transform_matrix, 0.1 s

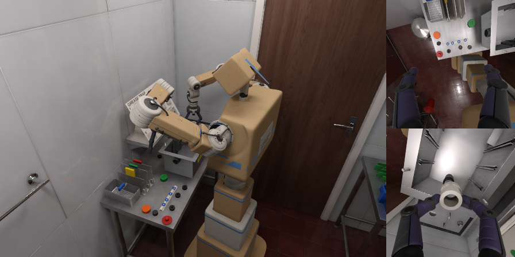R 444 -251 250, -1 0 -100, 86 51 -1, 36, tips 0 -26 146, 0 27 146. L 324 252 442, 0 0 -100, 0 -100 0, 126, tips 0 75 146, 0 -74 147. Base. Camera -330 993 1173, 44 -71 -55, -85 -53 0
right matrix: -0.513 0.858 -0.009 0.444 0.859 0.513 0.000 -0.251 0.005 -0.007 -1.000 0.250; gripper: 0.036; thumb: 0.000 -0.026 0.146; index: 0.000 0.027 0.146
left matrix: 1.000 0.001 -0.002 0.324 0.001 -1.000 -0.001 0.252 -0.002 0.001 -1.000 0.442; gripper: 0.126; thumb: 0.000 0.075 0.146; index: 0.000 -0.074 0.147
base: 0.000 0.000 0.000

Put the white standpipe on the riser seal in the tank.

right matrix: -0.436 0.900 0.003 0.448 0.900 0.436 -0.001 -0.278 -0.002 0.002 -1.000 0.246; gripper: 0.021; thumb: 0.000 -0.014 0.143; index: 0.000 0.008 0.140
left matrix: 1.000 0.001 -0.002 0.324 0.001 -1.000 -0.002 0.252 -0.002 0.002 -1.000 0.443
